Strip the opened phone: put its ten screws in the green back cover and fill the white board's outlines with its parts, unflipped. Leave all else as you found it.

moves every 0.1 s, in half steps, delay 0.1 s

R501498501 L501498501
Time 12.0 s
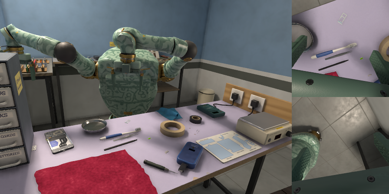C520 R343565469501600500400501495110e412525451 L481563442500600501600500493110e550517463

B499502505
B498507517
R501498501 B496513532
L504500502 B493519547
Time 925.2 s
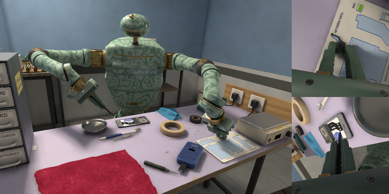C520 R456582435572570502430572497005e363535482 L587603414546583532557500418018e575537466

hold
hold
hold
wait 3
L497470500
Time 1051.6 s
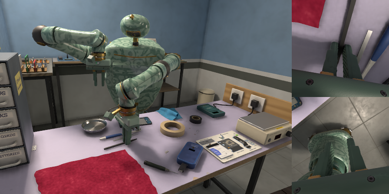C520 R445565463500600500400500493024e375509478 L485605401500600500446500584024e520541464

hold
hold
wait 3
L501472501
L504444504
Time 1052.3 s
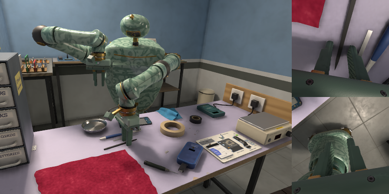C520 R445565463500600500400500493024e375509478 L485605401500600500446500584026e521541463

L516428518e561434490
L531422534
L542422543
L550432552501500501500
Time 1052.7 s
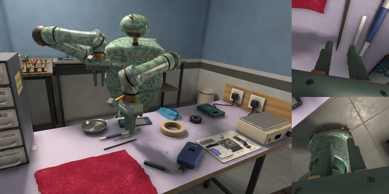C520 R445565462500600500400500493024e375509478 L489591404500600500446500584026e533527462

L557450559
L565464565
L568470568
L568472568
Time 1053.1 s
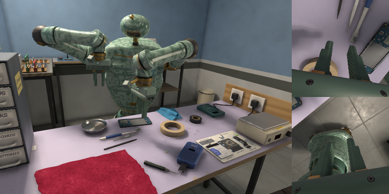C520 R445565463500600500400500493024e374509478 L501580416500600499446500584026e554513465

L568474568
L568474568
L566476567
L564476564
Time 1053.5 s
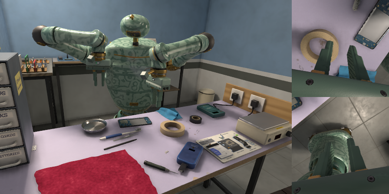C520 R445565463500600500400500493024e374509478 L516574430499600499446500584026e574506474

L550482549
L534488534
L516494518
hold
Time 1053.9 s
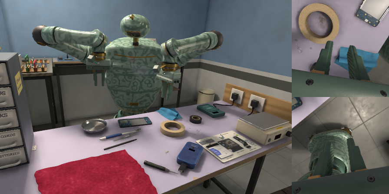C520 R445565463500600500400500493024e374509478 L527570441499600500446500584026e586503482

L501498501500500500500
hold
L506498503500500500540
L525498512500500500540
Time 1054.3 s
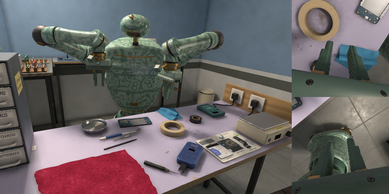C520 R445565463500600500400500493024e375509478 L528570441499600500446500584026e587503483

L548496523500500500540
L571492533500500500531e553498552
L585492539e561508561
L589492541e569524567
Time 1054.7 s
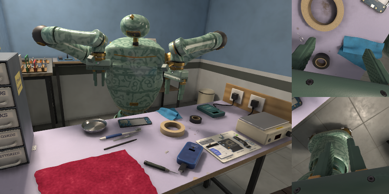C520 R445565463500600500400500492024e375509478 L538569445499600500446500584090e595503490

L592492541e568542565
L592490541e565554565
L593490543e559556571
L593492543e548552570
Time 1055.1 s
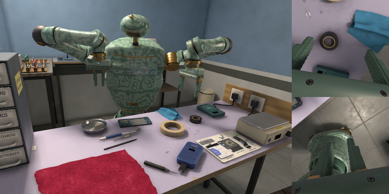C520 R445565462500600500400500493024e374509478 L557567454499600500446500584090e611512505

L592492541e541556568
L592492541e534558567
L593492543e525552566
L593490543e518548562
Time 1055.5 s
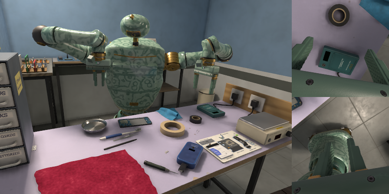C520 R445565463500600500400500493024e374509478 L577565462498600499446500584090e620525520

L592490541
L590492540
L585492539
L566494531
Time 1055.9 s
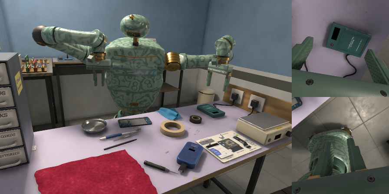C520 R445565463500600500400500493024e374509478 L597563471498600499446500584090e624535534

L547496522
L525496510
hold
L501498501
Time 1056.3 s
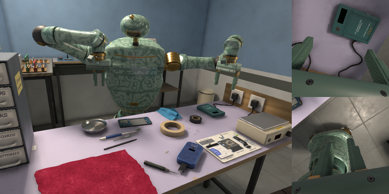C520 R445565463500600500400500493024e374509478 L608563475498600499446500584090e624540539

L500498503501498499500
hold
L500500500
hold
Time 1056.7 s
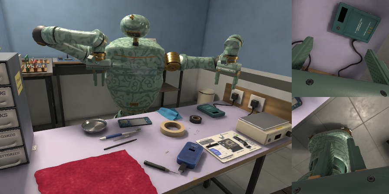C520 R445565463500600500400500493024e375509478 L608562475499600500445499584090e624540539

hold
hold
hold
hold
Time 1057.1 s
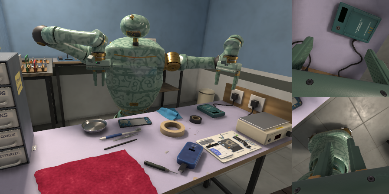C520 R445565463500600500400500493024e375509478 L608562475499600500445499584090e624540539

hold
hold
hold
hold
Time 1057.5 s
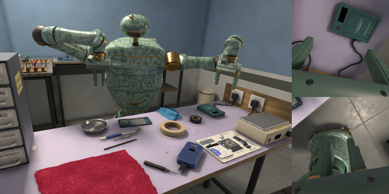C520 R445565463500600500400500493024e375509478 L608562475499600500445499584090e624540539

done
